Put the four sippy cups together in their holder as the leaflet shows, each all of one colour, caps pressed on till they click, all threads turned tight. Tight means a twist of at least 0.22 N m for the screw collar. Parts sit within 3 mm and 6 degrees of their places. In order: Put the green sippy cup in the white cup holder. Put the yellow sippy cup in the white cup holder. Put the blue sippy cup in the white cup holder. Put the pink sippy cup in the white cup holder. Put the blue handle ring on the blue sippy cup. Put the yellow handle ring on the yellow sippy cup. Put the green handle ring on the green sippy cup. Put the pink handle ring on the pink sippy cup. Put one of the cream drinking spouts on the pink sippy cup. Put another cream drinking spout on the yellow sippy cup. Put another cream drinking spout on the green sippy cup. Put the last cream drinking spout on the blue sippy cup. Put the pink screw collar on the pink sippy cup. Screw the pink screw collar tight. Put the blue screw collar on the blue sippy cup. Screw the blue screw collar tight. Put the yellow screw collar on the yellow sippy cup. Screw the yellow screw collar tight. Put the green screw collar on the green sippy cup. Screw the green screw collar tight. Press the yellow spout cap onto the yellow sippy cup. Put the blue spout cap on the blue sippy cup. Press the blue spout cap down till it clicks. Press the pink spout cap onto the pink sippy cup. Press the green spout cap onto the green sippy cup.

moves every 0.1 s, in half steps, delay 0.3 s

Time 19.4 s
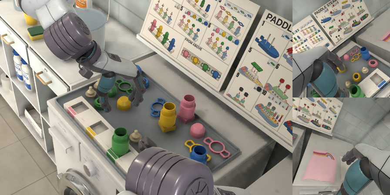C542 R537653330500600500597500526119t521486652i530630654m506630654e437622238 L491673437503600496412501453056t521480653i534403655m509403654e401579514

hold
hold
hold
hold
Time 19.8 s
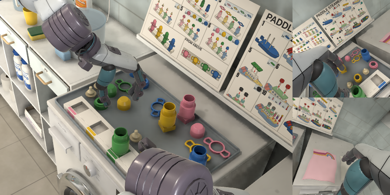C542 R537654331500600500597500526119t521486652i530630654m506630654e437623238 L491669437502600496412500453056t521480653i534403655m509403654e399576514

hold
L501500503501502498500
L501498506
L502496511501504498500
L503494514502506497500
L502494518502508497500
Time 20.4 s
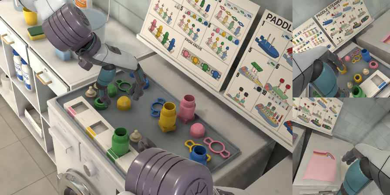C542 R537654331500600500597500526119t521486652i530630654m506630654e437623238 L491669437503600497412501453056t521480653i534403655m509403654e399576514

L503494521503508495500e480490513
L504492527503510495500e474484514
L503490528503512495500e471484515
L502492533503512495500e470490516
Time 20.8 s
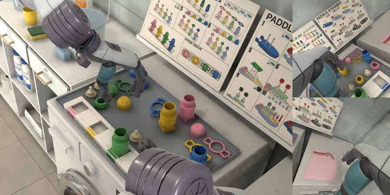C542 R537654331500600500597500526119t521486652i530630654m506630654e437623238 L491668440505600498410503457056t521480653i534403655m509403654e397576516

L503488535504514493500e466492519
L502484537505516492500e460488521
L498486539505518492500e457490522
L497484541507520490500e452486521
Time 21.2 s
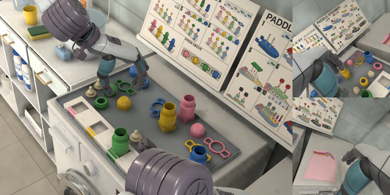C542 R537654330500600500597500526119t521486652i530630654m506630654e436622238 L492667446508600500407507464056t521480653i534403655m509403654e391573519

L496484543508520491500e450492525
L495482544509522489500e447494525
L491482547509524489500e442494526
L488484547509526489500e440496525
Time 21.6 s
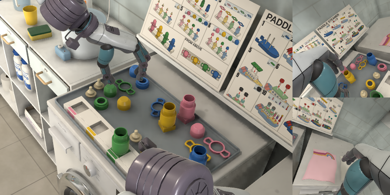C542 R537654331500600500597500526119t521486652i530630654m506630654e436622238 L492663454514599503404514477056t521480653i534403655m509403654e383571523

L484486547511526490500e437498526
L480486545512528489500e433498525
L477484542513530487500e430502526
L473486542513530487500e428508527
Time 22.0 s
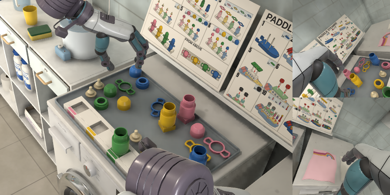C542 R537654331500600500597500526119t521486652i530630654m506630654e436622238 L491660463522597506403522494056t521480653i534403655m509403654e371569528

L468488538514532485500e426512525
L464492534514534485500e424516524
L462492528514536483500e425520523
L459496523514536483500e426524521
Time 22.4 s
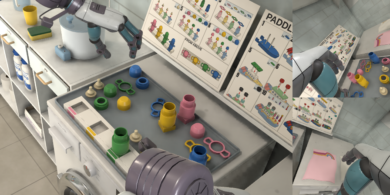C542 R537653330500600500597500526119t521486652i530630654m506630654e436622238 L487656472532594510406530517056t521480653i534403655m509403654e357570533

L454498515514538483500e426532521
L448502509515540481500e425536520
L447504501516542479500
L444506494515542477500
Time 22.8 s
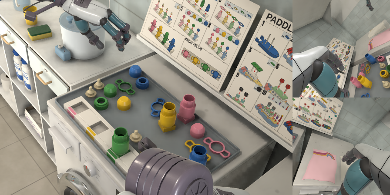C542 R537653331500600500597500526119t521486652i530630654m506630654e436622238 L480654478546588509418538543056t521480653i534403655m509403654e342574538

L442508486514542476500
L443508482513540473500
L445508478513538473500
L449510476510534473500
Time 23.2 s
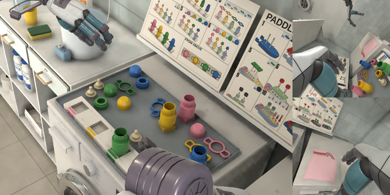C542 R537654331500600500597500526119t521486652i530630654m506630654e436622238 L470654478561579503441543568056t521480653i534403655m509403654e327583542

L454510475508530474500
L464510479504524479500
L475510484501516484500e473570501
L488508492498506489500e477576499
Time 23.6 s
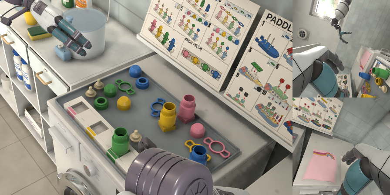C542 R537654331500600500597500526119t521486652i530630654m506630654e436622238 L459655473575565491470545584056t521480653i534403655m509403654e314597545

L501510498493498493500e481582500
L512504503491494496500e489578495
L517510504493494496500
L523504501502498487500
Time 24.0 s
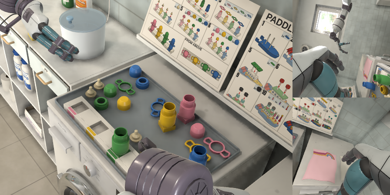C542 R537654331500600500597500526119t521486652i530630654m506630654e436621238 L454657469582554483487547587056t521480653i534403655m509403654e306616546

L524504499512506479500
L526510498523512472500
L527512499531516468500e525558495
L528514494537518465500e529550495
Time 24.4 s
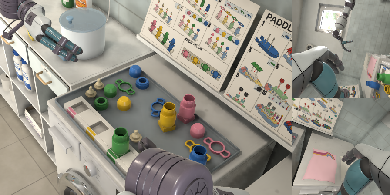C542 R537653331500600500597500526119t521486652i530630654m506630654e436622238 L457658469585550484487550586056t521480653i534403655m509403654e306628545

L530516491539520463500e538550494
L532520485540522464500e542550494
L532520480540524464500e547544495
L533520476542524465500e552538494
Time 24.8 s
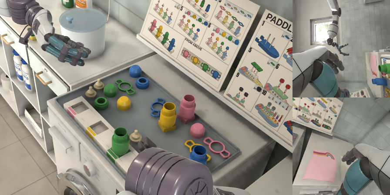C542 R537653331500600500597500526119t521486652i530630654m506630654e436622238 L462659468593533482506533594056t521480653i534403655m509403654e311641544

L535522473542524465500e555536493
L535520468542524465500e559532491
L535522465542526465500e562528490
L534522463542528465500e566522491
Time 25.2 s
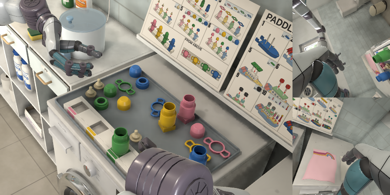C542 R537654331500600500597500525119t521486652i530630654m506630654e436622238 L469663464595514473527501596056t521480653i534403655m509403654e320651543

L535524461541528467500e570516491
L536524459543528468500e571512490
L537520458543530468500e574506489
L537522458543530468500e575502487
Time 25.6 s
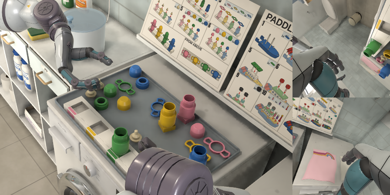C542 R537654331500600500597500525119t521486652i530630654m506630654e436622238 L476666456591500457540464585056t521480653i534403655m509403654e333657540

L536522459543530471500e575498487
L535520461543532471500e574492486
L534520463545532472500e575486485
L533520464544532474500e575484485
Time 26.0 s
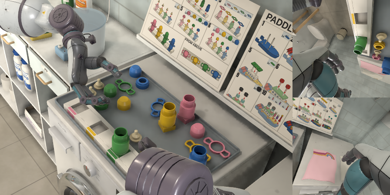C542 R537654331500600500597500525119t521486652i530630654m506630654e436622238 L483671447578495438543433560056t521480653i534403655m509403654e348660538

L534518467543532475500e573480483
L535518473543532475500e571476482
L534514477544532476500e570470481
L532516480545532479500e568468480
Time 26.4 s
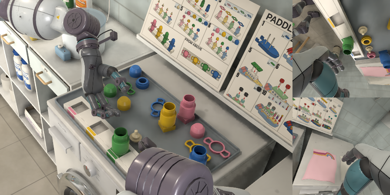C542 R537654331500600500597500525119t521486652i530630654m506630654e436622238 L489676439561501421536411527056t521480653i534403655m509403654e363658535

L533512483544532481500e566464479
L534508489542530480500e564460480
L532506492543530483500e559460479
L531504496541528484500e558458478
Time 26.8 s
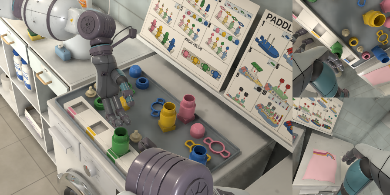C542 R537654331500600500597500525119t521486652i530630654m506630654e436622238 L495680433542517411522403491056t521480653i534403655m509403654e377653531

L532498502542528484500e553454477
L530498505542526487500e550456478
L531492508541526489500e549454477
L531490511540524490500e546454478
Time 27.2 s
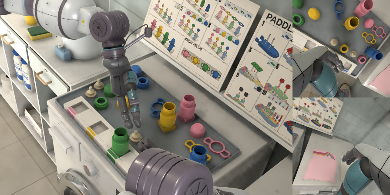C542 R537654331500600500597500525119t521486652i530630654m506630654e436622238 L501682432526539412504408461056t521480653i534403655m509403654e389645527

L532484514540522490500e541452477
L528484516539520492500e537454476
L527480518536520493500e534454477
L526480519535520494500e530456479
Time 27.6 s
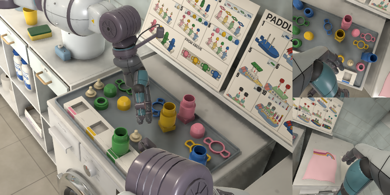C542 R537654331500600500597500525119t521486652i530630654m506630654e436622238 L507682434514561422486423438056t521480653i534403655m509403654e399635522

L525478521535518494500e530458479
L525474521532516495500e525458480
L523474520531514496500
L521474523531512496500
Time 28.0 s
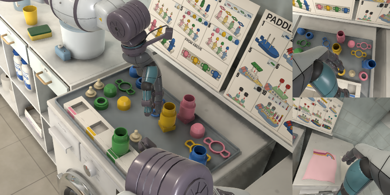C542 R537654331500600500597500525119t521486652i530630654m506630654e436622238 L512680439507578438472442424056t521480653i534403655m509403654e406626517

L519476522531510496500
L516478523530510498500
L515480524529508500500
L513488528529506500500
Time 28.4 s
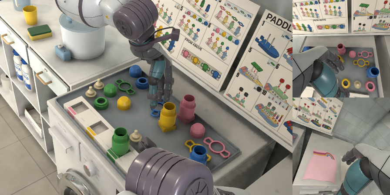C542 R537654331500600500597500526119t521486652i530630654m506630654e436622238 L517675444504590456462461416056t521480653i534403655m509403654e411618513

L509494530529504500500
L505502529528504501500
L502506526525502502500
L502510523521500502500
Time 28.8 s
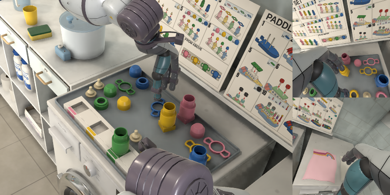C542 R537654331500600500597500525119t521486652i530630654m506630654e436622238 L520671450502597475457479412056t521480653i534403655m509403654e414612510

L500512522516498501500
L499510516513498502500
L498508513511500502500
L498506506506500502500
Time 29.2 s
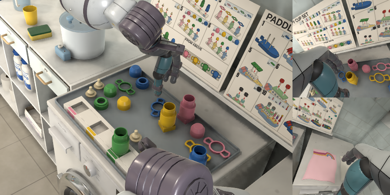C542 R537654331500600500597500526119t521486652i530630654m506630654e436622238 L521672456501600492455493411056t521480653i534403655m509403654e416610507

L499502504
hold
hold
hold
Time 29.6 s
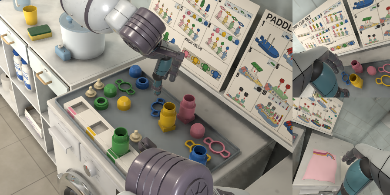C542 R537654331500600500597500526119t521486652i530630654m506630654e436622238 L520674460500600499456499410056t521480653i534403655m509403654e417609506

L506520506501506498500
L513542513501510498500
L518566524502516501500
L523578527500520500500
L523586530501524498500
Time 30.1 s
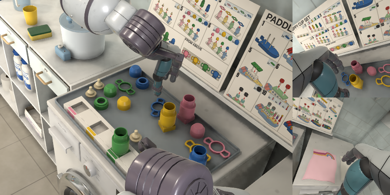C542 R537654330500600500597500526119t521486652i530630654m506630654e436622238 L521676461500600500454500411056t521480653i534403655m509403654e417610507

L522584529501522498500
L518566524499518497500
L513548516499514497500
L506526509
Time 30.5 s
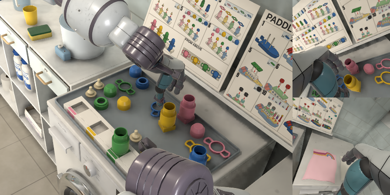C542 R537654331500600500597500526119t521486652i530630654m506630654e436622238 L525692466499600501442500419056t521480653i534403655m509403654e416617508

hold
hold
L500500500
hold
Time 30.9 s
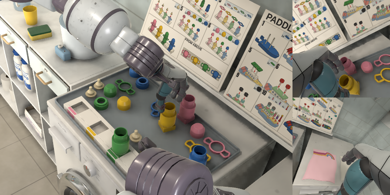C542 R537654331500600500597500526119t521486652i530630654m506630654e436622238 L528701469500600501435501424056t521480653i534403655m509403654e415622510

hold
L502500501
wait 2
L500500500
hold
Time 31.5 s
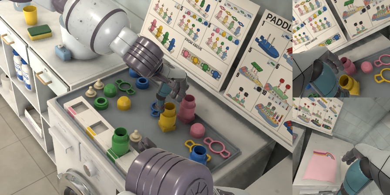C542 R537654331500600500597500526119t521486652i530630654m506630654e436622238 L528701469501600501435501424056t521480653i534403655m509403654e414622510

hold
L502520501t500497500i500503500m500503500
L503538499t500493500i500507500m500506500
L501538498t500490500i500510500m500509500
L503518499t500489500i500511500m500510500
L502506501t500494500i500503500
Li499502500m500501500
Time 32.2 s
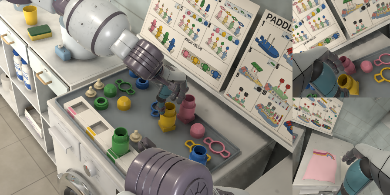C542 R537654331500600500597500526119t521486652i530630654m506630654e436622238 L528705469500600501435501424051t521477653i534406655m509406654e415624509

Lt501493498i499504499m500502499
L500496500t501490498i499506499m500503499
L497476501t501493498i500504499m500503499
L489452498t501492499i499505499m500503499
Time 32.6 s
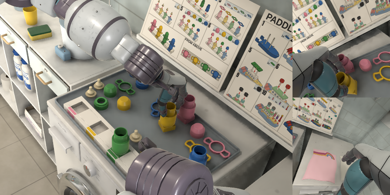C542 R537654331500600500597500526119t521486652i530630654m506630654e436622238 L528707469501600501435501424035t521470653i534414655m509415654e415625509

L467436492500496500500t501491498m500504499
L441440488499492502500
L416462486499488502500t501488497i499509498m500507498
L403486484499486502500t501486497e463484535
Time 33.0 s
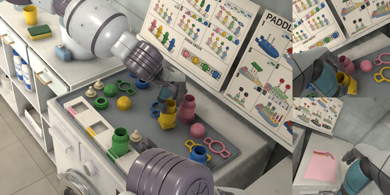C542 R537654331500600500597500526119t521486652i530630654m506630654e436622238 L528703469501600501435501424032t522468653i534415655m509415654e414623510

L394504483499484502500t501485497i499510498m500508498
L394506483501484503500
L392510479501486503500
L393508480501486503500
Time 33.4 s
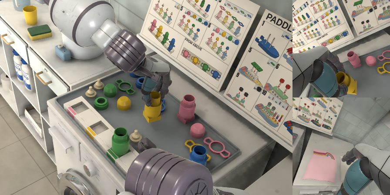C542 R537654330500600500597500526119t521486652i530630654m506630654e436622238 L512694466501600500441501419031t521467653i533416654m509416654e408618516

L392510482501484503500
L398512483499484504500
L422520487499488504500
L452526490
